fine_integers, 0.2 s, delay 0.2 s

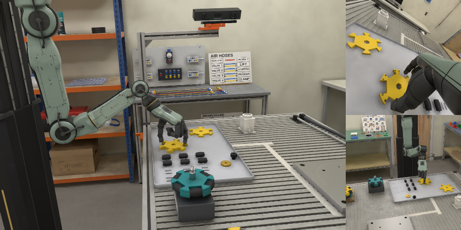R 506 155 42, 1 5 -100, 99 -11 0, 59, tips 20 3 149, 20 109 150, 8 52 90, -14 49 80. Base. Camera 687 -980 517, -15 94 -30, 99 14 -4
50629,15469,4194,-23183,-20711,-607,5874,1967,271,14888,1985,10874,15002,754,5237,8950,-1372,4867,7966,0,0,0

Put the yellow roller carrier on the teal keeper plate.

50644,15475,2848,-23177,-20707,-627,5903,1961,288,14890,1979,10883,14991,734,5263,8936,-1371,4858,8005,1,0,-1
